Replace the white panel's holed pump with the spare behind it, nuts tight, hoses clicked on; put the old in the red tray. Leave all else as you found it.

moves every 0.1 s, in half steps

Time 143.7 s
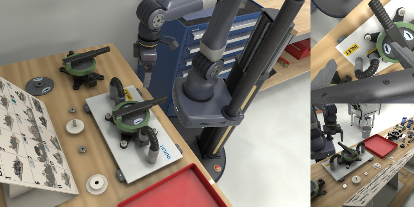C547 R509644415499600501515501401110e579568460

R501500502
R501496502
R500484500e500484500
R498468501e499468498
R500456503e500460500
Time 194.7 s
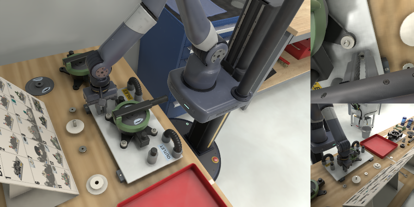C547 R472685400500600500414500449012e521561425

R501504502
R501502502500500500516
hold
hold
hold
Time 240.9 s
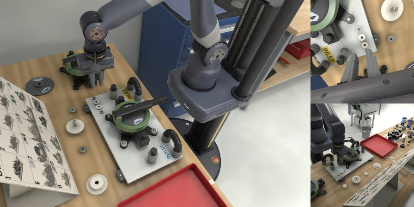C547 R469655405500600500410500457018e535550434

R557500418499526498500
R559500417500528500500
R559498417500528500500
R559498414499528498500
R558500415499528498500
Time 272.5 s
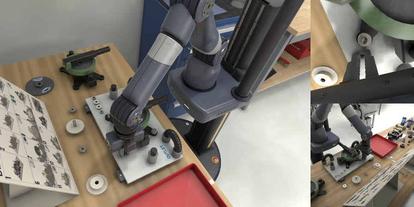C547 R498685355500600500586500551012e534565401

hold
R501500502500500500500
hold
hold
hold
R501484502
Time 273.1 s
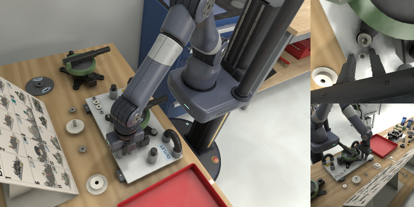C547 R498686355500600500587500550028e534565401

R501470502
R499458506500504500500
R500454513500510500500
R497466528500524500500
R494486541500538500500
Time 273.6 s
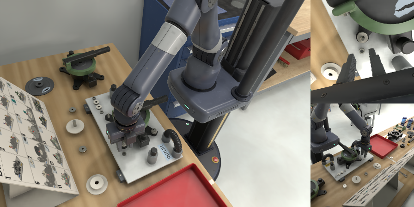C547 R498676358500600500591500542028e537560406

R494504541500538500500
R497514531500528500500
R499524518500516500500
R501526507
R500520503
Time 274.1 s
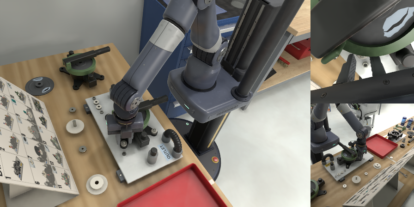C547 R497681365500600500598500521028e535560408

R500512503
R501506502
R501502502500500500487
hold
hold
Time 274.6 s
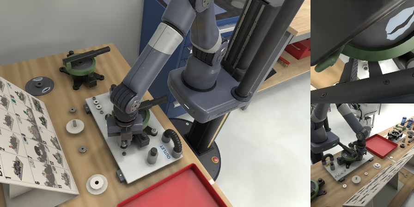C547 R496683365500600500598500521020e535561407

hold
hold
R501500502500500500495
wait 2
R501482502
R502468499
R504466489498492501500
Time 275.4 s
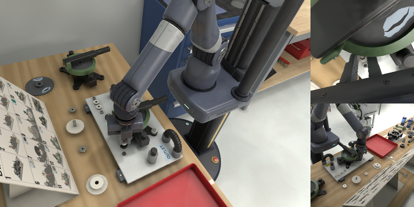C547 R497679365500600500598500521020e536559408

R509472472500482500500
R517482448499470498500
R521496434499460498500
R517514445500466500500
R512530467498478501500
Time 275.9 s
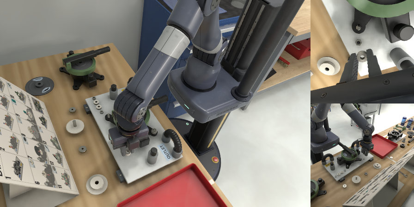C547 R501677351500600501589500546020e538562402

R506536485
R502534499
R500524503500500500500
R500512503
R500504503
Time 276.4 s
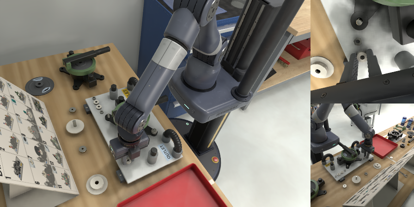C547 R501685349500600500586500550020e536566398

R500502503500500500510
R500500503500500500508
hold
hold
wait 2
R501482502
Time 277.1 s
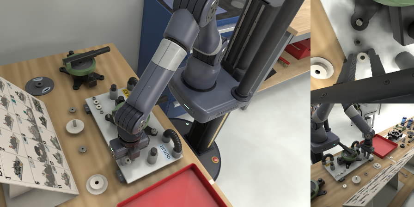C547 R501685349500600500586500550028e536566398

R501462502
R503434503
R503416503500502500500
R503422507500516500500
R507444512500536500490
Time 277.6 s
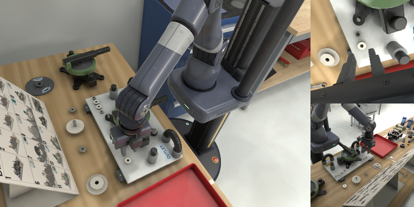C547 R502670350500600500588500548028e541559405

R513470520500564500500
R518490526500586500500
R521498532499594498500
R521500532499598498500
R521500532502600499500
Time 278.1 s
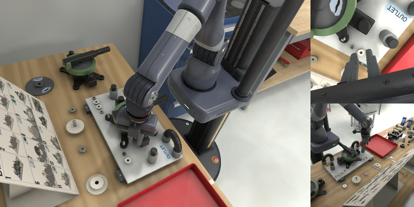C547 R506665356500600499596500471018e545553411

R519500531502598499500
R521498532500598500500
R521498532500598500500
R519498531500598500500
R519498531502598499500
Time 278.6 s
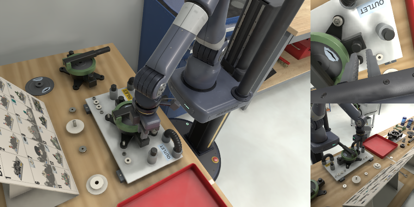C547 R512665364500600500533500406018e549550416

R521498529502598499500
R522500531500598500500
R521500532500598500500
R519500531500598500500
R519498531500598500500
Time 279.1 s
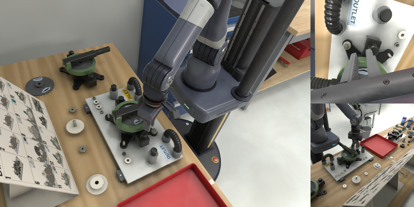C547 R517665372500600500452500412018e553547422

R519498531500598500500
R519498531500598500500
R521502529502594499500
R516508523502574499500
R511516517500552500500
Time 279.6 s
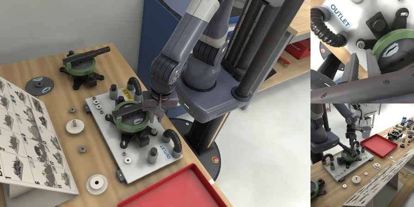C547 R522665379500600500402500482018e556545426

R505524509500526500500
R501530504500508500500
R500520503
hold
R501500502
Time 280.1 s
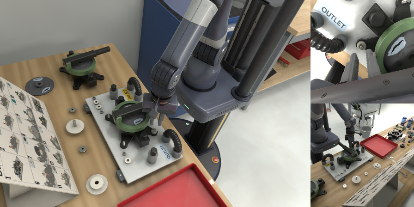C547 R523671381500600500400500500018e554546424

hold
hold
hold
R500514500
R499528498
R500532497500498500500
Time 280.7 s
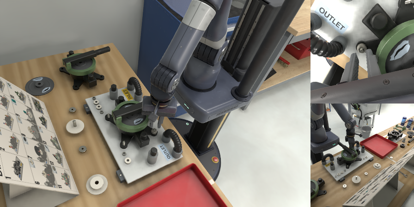C547 R523675380500600500400500500018e552547421

R502532499
R502534499
R502540499
R503544500
R504548499
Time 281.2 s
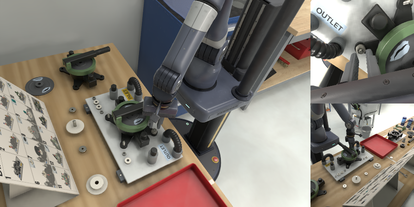C547 R523675380495600500400495499017e552547420

R496502498500500500500
R497502497500500497500
hold
R501500502
hold
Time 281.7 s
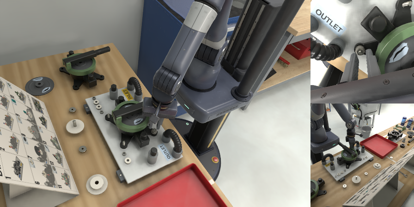C547 R522675380495600501400495499018e553548420

hold
R500498503
R500496503
R501494502
R501492502
